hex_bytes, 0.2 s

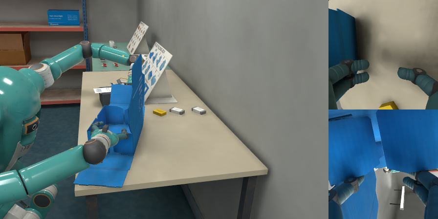R -176 491 994, 6 16 99, -99 -12 8, 70, tips 0 -43 145, 12 45 147, -12 43 146. L -148 547 1387, -4 79 -62, 4 62 79, 44, tips 0 31 129, 12 -29 130, -12 -30 131. Base. Camera 591, 1 38 93, 100 -3 0

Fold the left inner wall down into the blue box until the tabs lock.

7FF7FC8008008008006F38008008008008008008008008008085DF846A4F80A7FBA59800800800800800800800800800800800800
